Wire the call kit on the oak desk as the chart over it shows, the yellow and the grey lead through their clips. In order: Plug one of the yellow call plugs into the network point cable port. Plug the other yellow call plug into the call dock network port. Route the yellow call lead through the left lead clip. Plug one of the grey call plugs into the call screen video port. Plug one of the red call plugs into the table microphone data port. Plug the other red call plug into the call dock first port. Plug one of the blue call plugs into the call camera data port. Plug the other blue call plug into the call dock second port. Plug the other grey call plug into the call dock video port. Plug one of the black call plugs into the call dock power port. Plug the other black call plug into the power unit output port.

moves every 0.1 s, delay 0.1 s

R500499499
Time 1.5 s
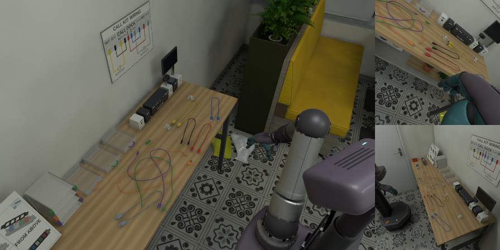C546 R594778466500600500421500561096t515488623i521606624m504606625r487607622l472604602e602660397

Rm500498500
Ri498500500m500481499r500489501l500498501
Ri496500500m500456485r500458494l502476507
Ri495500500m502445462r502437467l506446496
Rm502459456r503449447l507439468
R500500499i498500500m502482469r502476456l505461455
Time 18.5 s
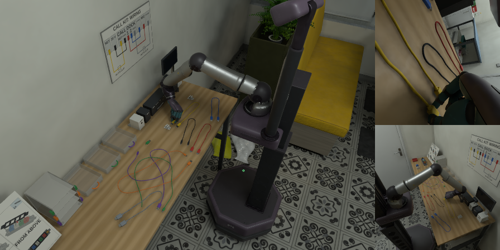C546 R485822563474587458583498444002t514535624i516558626m506544569r490540561l479539555e520712560

Rm500500497r500500497l500500498
hold
R501499500t502516495i502483494m500500497r500501497l500501498
R501490500t503521492i504478491m500500497
R501480499l500501498
R500469493500498501500t502515495i503484494m500501497r500501498
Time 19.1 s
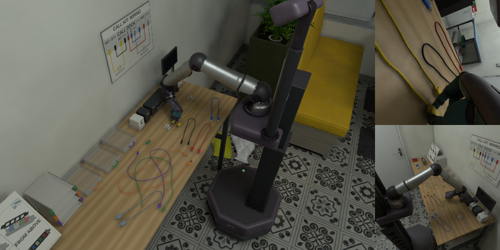C546 R485820563474587458583498444001t514535624i516558626m506544565r490541557l478540552e521710560

R498466485500496501500t502510497i502490496l500501499
R495473468500492500500l500501499
R491484453500489500500r499502499
R489493441500486500500t501510497e492494468
R488497435500487500500
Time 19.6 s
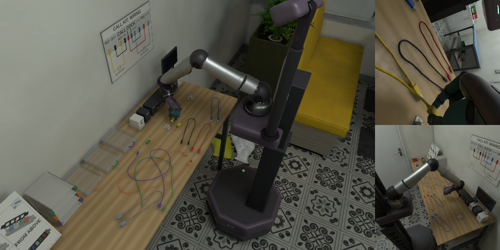C546 R482811551478587455588498453003t515534624i516558626m506545563r490543556l478542551e520703551

R488498434500493500500
R488498434500501500500
R488498439500511500500
R489498445500518500500
R489498451499523500500t501511496i501488496
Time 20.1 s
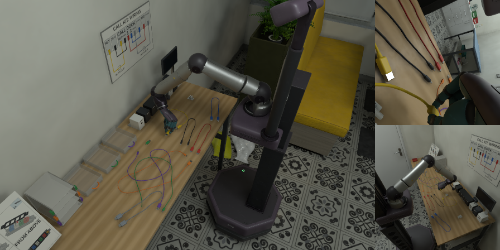C546 R477810526477587456587498451003t515534624i516558626m506545563r490543556l478542551e519699539

R490499455499525500500t502514495i502486495
R490499457499526500500t502516495i503484495
R491499458500526500500t502518494i503482493
R491499459500526501500t502520493i503480492e507485490
R491499462500526501500t503522492i504478491e507486492
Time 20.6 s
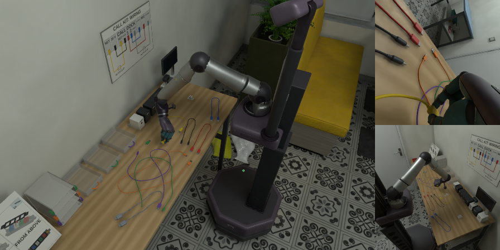C546 R472810508464587466565498424002t514535624i516558626m506545562r490543556l478542551e521694534

R491499468500526501500
R491498474500526500500
R491498480500526500500
R491498486500526500500t504519493i504480492
R492499491500526501500t503517494i503482493
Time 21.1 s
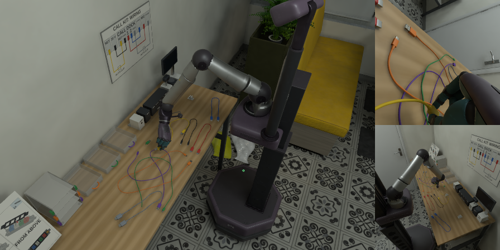C546 R467810498454587481535498406002t514535624i517558626m506545562r490543556l478542551e524689531

R492499495500526501500t503519493i503480492
R492499497500526501500t504521492i502478490
R492499499500525500500t504518493i502481492
R492499499499525500500t504512496i501488495
R492499499500526500500t504510497i502490497
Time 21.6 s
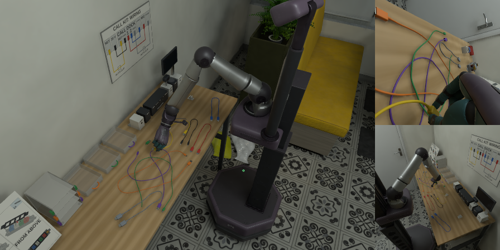C546 R463810497450587498500498400002t514534624i516557626m506545562r490543556l478542551e526686532

R492499499500526500500t503511497
R492499499500526500500t502512497
R492499499500526500500t501511497
R492499499500524501500i502488496
R495499500501518501500t502514496i502486495
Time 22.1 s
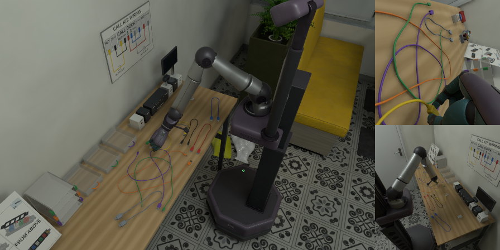C546 R460810497453587515466498406002t515534624i516558626m506545562r490543556l478542551e527684526

Rt503516495i502484494
Rt503514496i502486495
Rt502510497i501489496
hold
hold
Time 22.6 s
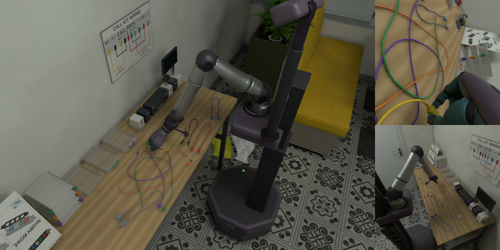C546 R459810498454586520458498409003t515534625i516558626m506545562r490543556l478542551e528684521

hold
R497499501499508500500
R494499501499516500500
R493499503499523500500
R494499504500525500500
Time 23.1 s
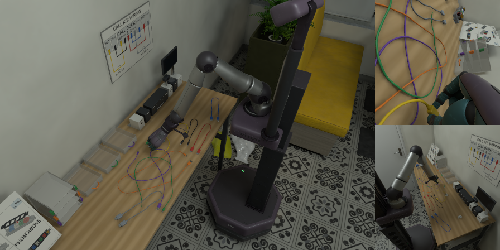C546 R457810498457587525447498415003t515534625i516558626m506545562r490543556l478542551e528684515

R495499507501526500500t502513496i502488496
R496498509501526500500t502515495i503485495
R497498511501526501500t502517494i503483494
R498499513500526501500t502519493i503481492
R499499514500526501500t503521492i503479491
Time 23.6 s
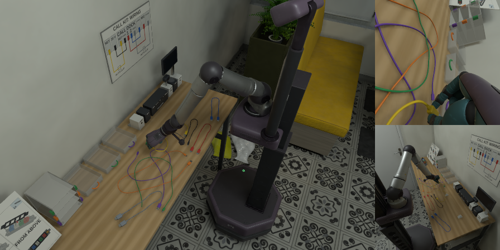C546 R456810502468587538421498439002t515535624i516558626m506545562r490543556l478542551e533686497

R499499515500526500500t503522492i504478491
R499499515501526500500
R499499515501526500500
R499499515501526500500
R499498515501526501500
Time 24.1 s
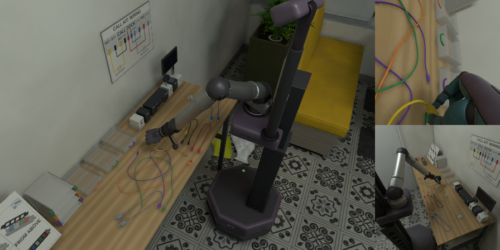C546 R456811508484587547405499470002t514535624i516558626m506545562r490543556l478542551e540694477

R498498515500526501500
R498497514500526501500
R499495515500526500500
R501491517501525500500t503519493i503480492
R507486524501523501500t503517494i503482493
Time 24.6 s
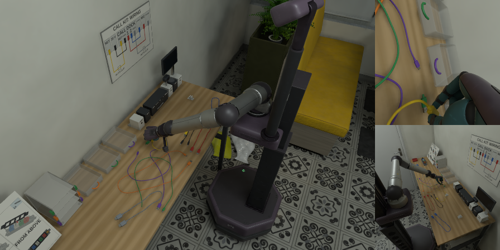C546 R455810515501587549400499505002t514535624i516558626m506545562r490543556l478542551e549715458

R515484532501521501500t502511497i502489496
R522491542501522500500t502510497i502490496
R527501549500523500500
R529510553500521500500
R530515555500518500500
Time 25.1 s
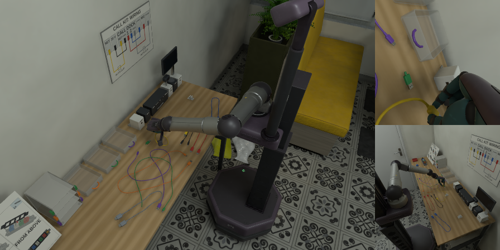C546 R463808530515587547406498534003t515534624i516558626m506545562r490543556l478542551e549723456

R531517555500513500500
R530517553501509500500
R528515550501506500500
R525512545
R521508538
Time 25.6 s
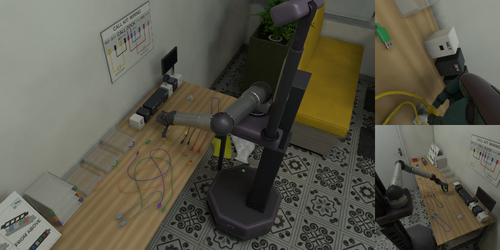C546 R474814550521587545411498546003t515534624i516558626m506545562r490543556l478542551e541723462

R517504530
R511502518
R507500510
hold
hold
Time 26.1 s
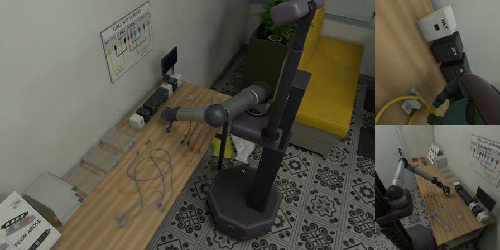C546 R478815558522586545411498546003t515534624i516558626m506545562r490543556l478542551e537718468

hold
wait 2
Re498494504
hold
Re495487510
hold
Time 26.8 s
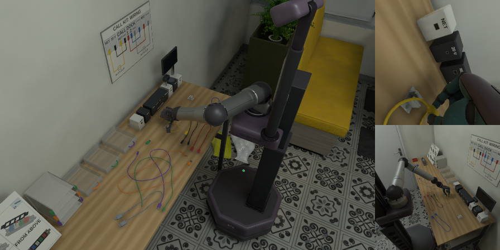C546 R478815558522586545411498546003t515534624i516558626m506545562r490543556l478542551e536716469

Re496488509
hold
Re496490509
hold
Re496490509
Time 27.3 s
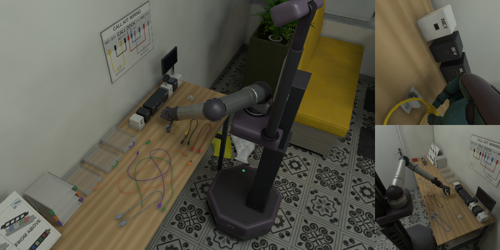C546 R478815558522586545411498546003t515534624i516558626m506545562r490543556l478542551e534712472

hold
Re497491508
hold
Re496490510
hold
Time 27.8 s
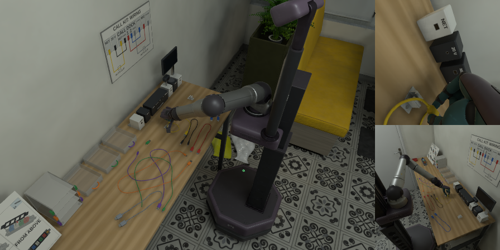C546 R478815558522586545411498546003t515534624i516558626m506545562r490543556l478542551e533709475

Re496488512
Re496488513
Re495486516
Re494485518
Re493482523
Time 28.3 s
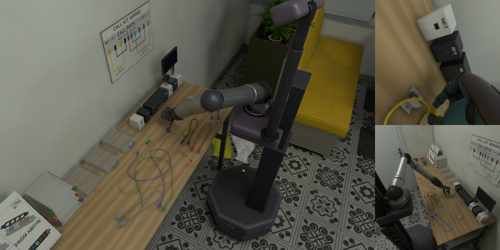C546 R478815558522586545411498546003t515534624i516558626m506545562r490543556l478542551e532704480

Re492480528
Re492478533
hold
hold
hold
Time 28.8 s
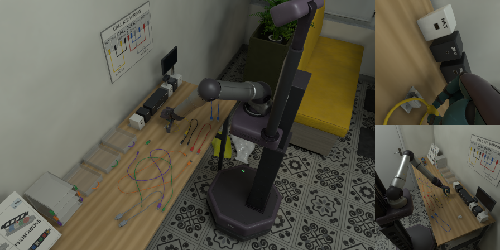C546 R478815558522586545411498546003t515534624i516558626m506545562r490543556l478542551e529697489

R501500500499500500500
hold
hold
hold
R503496501500495500500e504504488
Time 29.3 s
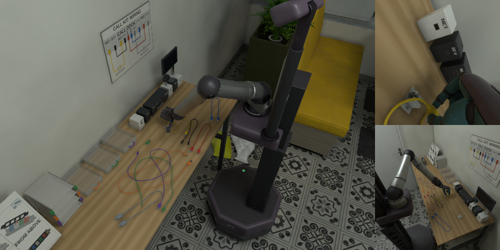C546 R478816558522587545411498547003t515534624i516558626m506545562r490543556l478542551e529697490

R503492502500490501500e510511473
R509490504501488499500e510505478
R510489504501486499500
R509488504500485499500t501511497
R507487504499483501500i501490497
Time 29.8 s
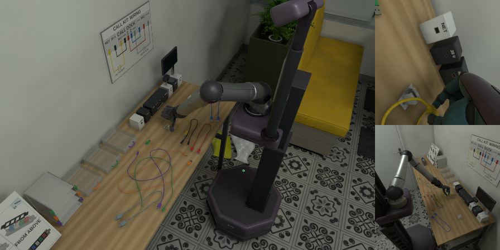C546 R480813559517586548406499535003t515534624i516558626m506545562r490543556l478542551e531694489

R506485503499479501500
R507483502499476501500
R508481503499474501500e511462575
R508482503499475501500t501512496i502487496e514467572
R507484504500478501500t501514495i503484495e515475565
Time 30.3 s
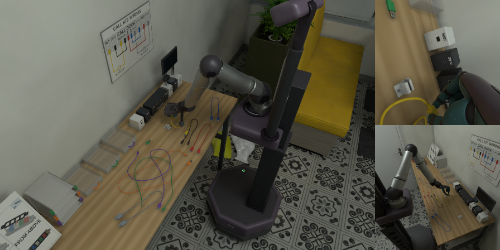C546 R482807561502586550400499507002t515535624i516559626m506545562r490543556l478542551e533678517

R508489504500481500500t501517494i503482494e516481570
R507492504500483500500t502519493i503481492e521486583
R507494505499484500500t503521492i503479491e527493598
R506493506499485500500i504478491e535501606
R506493506499485500500e541510607
